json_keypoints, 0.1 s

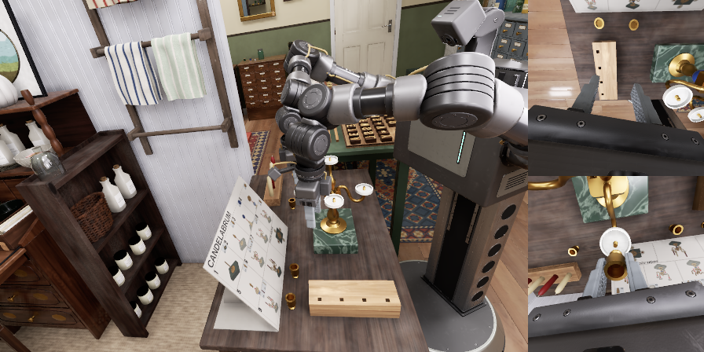R 515 -185 263, -3 1 -100, 38 93 0, 28. L 582 69 310, -1 -1 -100, -66 -75 2, 49. Base. Camera 820 581 780, -21 -83 -51, -93 33 -15
{"right": {"points": [518.2, -186.5, 382.6, 505.6, -207.5, 262.8, 523.7, -163.3, 262.6]}, "left": {"points": [583.0, 70.9, 429.6, 559.4, 43.4, 310.1, 604.6, 95.3, 309.1]}, "base": [0.0, 0.0, 0.000]}

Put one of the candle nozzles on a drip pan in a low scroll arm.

{"right": {"points": [517.9, -188.2, 376.4, 507.5, -203.8, 256.4, 521.7, -169.4, 256.5]}, "left": {"points": [583.2, 69.5, 429.5, 559.6, 42.1, 310.0, 604.8, 93.9, 309.0]}}
